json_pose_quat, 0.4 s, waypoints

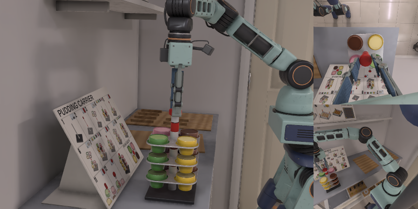R 446 401 260, 1 0 -100, -22 98 0, 39. Base. Camera 368 1407 474, 13 -97 -20, -99 -14 3
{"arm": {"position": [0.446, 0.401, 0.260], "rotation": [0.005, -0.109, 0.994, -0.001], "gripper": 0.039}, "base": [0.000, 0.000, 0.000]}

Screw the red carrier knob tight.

{"arm": {"position": [0.446, 0.401, 0.259], "rotation": [0.006, -0.078, 0.997, -0.002], "gripper": 0.029}}
